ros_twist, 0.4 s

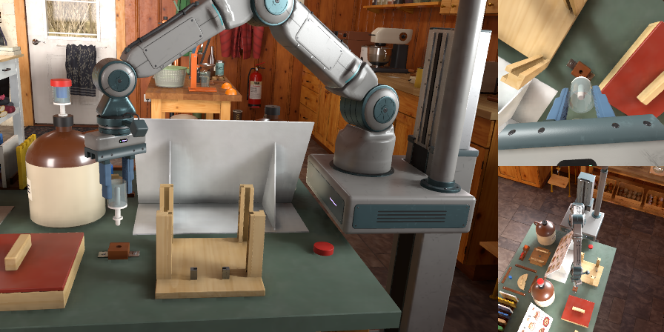R 649 202 147, 0 0 -100, 75 66 0, 37. Base. Camera 523 1143 487, -14 -95 -29, -99 13 5

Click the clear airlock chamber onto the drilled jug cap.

twist: {linear: {x: -0.001, y: 0.001, z: 0.243}, angular: {x: 0.00, y: 0.00, z: 0.00}}
gripper: {position: 0.027}
cmd_vel: {linear: {x: 0.000, y: 0.000}, angular: {z: 0.000}}
